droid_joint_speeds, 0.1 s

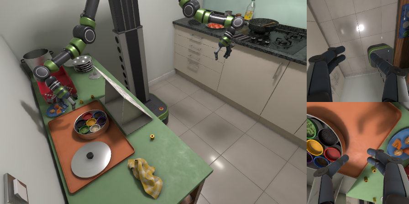R joints 68 34 47 39 -89 76, 354 -716 974, -1 0 -100, -85 -53 1, 44, tips 0 -31 146, 12 30 147, -12 30 147. L joints 20 39 46 33 -109 57, 630 357 1026, 0 0 -100, -31 -95 0, 60, tips 0 39 145, 12 -38 147, -12 -38 147. Torso joints 840. Base. Camera 1251 -693 1627, -62 41 -67, 60 80 -6

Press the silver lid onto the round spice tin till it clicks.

[0.00, 0.00, 0.00, 0.00, 0.00, 0.00, 0.65, 0.000, 0.000, 0.000, 0.000, 0.000, 0.000, 0.000, 0.000, 0.000, 0.00, 0.00, 0.00, 0.00, 0.00, 0.00, 0.52, 0.000, 0.000, 0.000, 0.000, 0.000, 0.000, 0.000, 0.000, 0.000, 0.000, 0.000, 0.000, 0.00]
